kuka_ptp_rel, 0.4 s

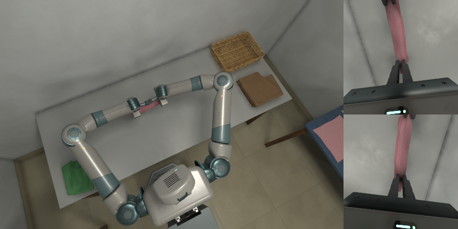R joints 111 33 -118 110 86 -65 -13, 635 -157 242, 26 0 -97, 97 0 26, 12. L joints 108 17 -113 103 87 -68 -4, 630 29 243, 26 1 -97, -97 0 -26, 9. Torso joints 774. Base. Camera 105 32 1519, 29 -16 -94, -42 -91 3

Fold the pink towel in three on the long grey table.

R: PTP_REL {A1 -0.04, A2 0.13, A3 -0.02, A4 -0.05, A5 0.00, A6 0.07, A7 -0.16}
R: GRIP(6.2)
L: PTP_REL {A1 -0.07, A2 -0.16, A3 -0.01, A4 -0.18, A5 0.02, A6 -0.03, A7 -0.03}
L: GRIP(6.4)
SET_base({forward 3.5, left -22.9, turn_left -0.14})
